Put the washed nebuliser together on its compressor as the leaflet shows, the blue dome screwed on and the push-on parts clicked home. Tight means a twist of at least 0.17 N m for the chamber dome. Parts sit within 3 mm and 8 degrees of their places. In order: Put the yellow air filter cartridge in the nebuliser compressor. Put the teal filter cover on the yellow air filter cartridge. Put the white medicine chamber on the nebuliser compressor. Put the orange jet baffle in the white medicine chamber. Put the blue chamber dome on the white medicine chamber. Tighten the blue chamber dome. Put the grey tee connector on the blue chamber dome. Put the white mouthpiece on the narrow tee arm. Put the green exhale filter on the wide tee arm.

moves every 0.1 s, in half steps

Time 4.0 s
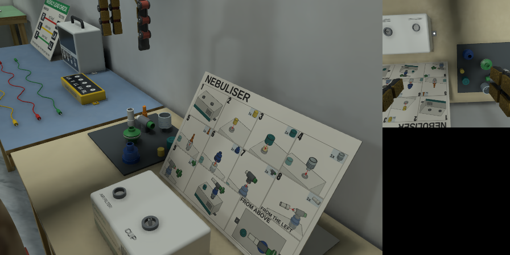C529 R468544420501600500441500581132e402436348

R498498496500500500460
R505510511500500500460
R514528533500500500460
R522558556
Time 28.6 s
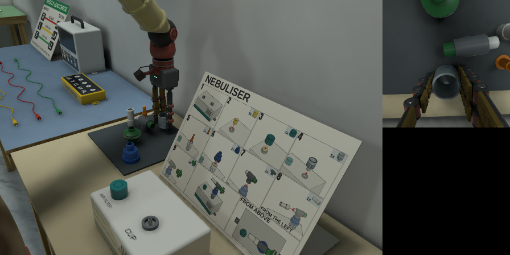C529 R480624487500600500441500581040e437491414

hold
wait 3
R499466494
R499436485
R501416451
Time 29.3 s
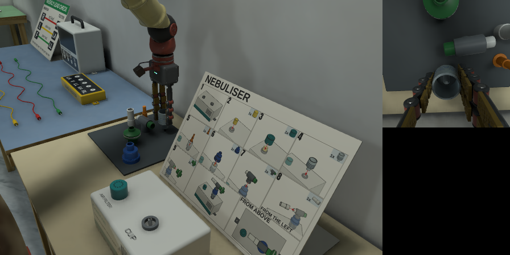C529 R480618486500600500441500581040e436487412

R499426408
R501438380
R501450371
R501460371
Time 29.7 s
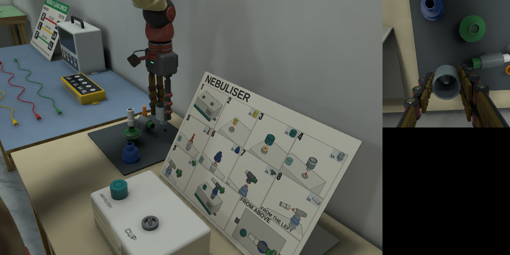C529 R481605465501600501441499581040e433470397

R500464369
R500468368498500501500
R501468367
R500472365
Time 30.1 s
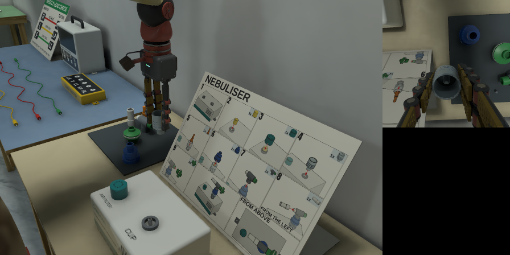C529 R481599439500600501441499581040e430458380

R501472367
R499476366
R501476367
R500478365
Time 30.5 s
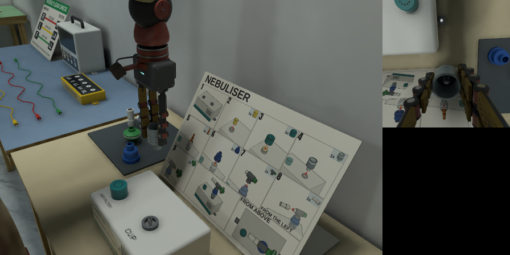C529 R482594412501600502441499581040e425450364

R500480365
R500482365
R500482365
R500486365
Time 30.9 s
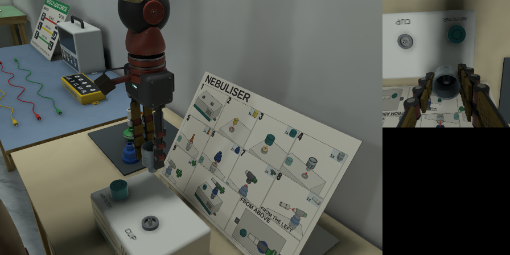C529 R482591385500600502441499581040e419445350

R501490371
R501498398
R501504431
R502506466
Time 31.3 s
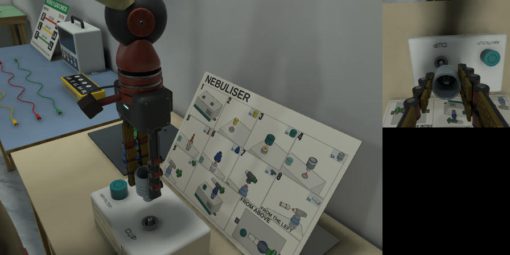C529 R482590364500600501441499581040e416443342

R500502487498500501500
hold
R497498499
hold
hold
